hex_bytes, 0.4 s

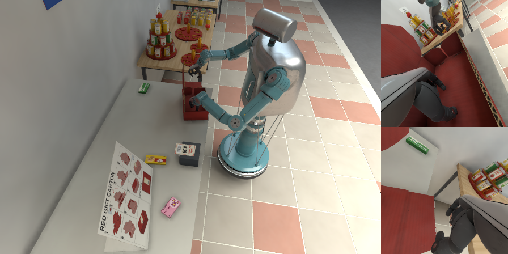R 77 1080 1492, 14 98 -11, -79 18 58, 27, tips 16 18 106, 16 76 108, 6 43 74. L 63 1115 1160, -1 100 0, 47 1 -88, 30, tips 16 -17 124, 16 -81 125, 6 -44 73. Base. Camera 1912, 3 75 66, 100 -4 0

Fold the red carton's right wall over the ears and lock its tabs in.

7F2858948800800800B6880080080080080080080080080080280180C800800800910800800800800800800800800800800800800
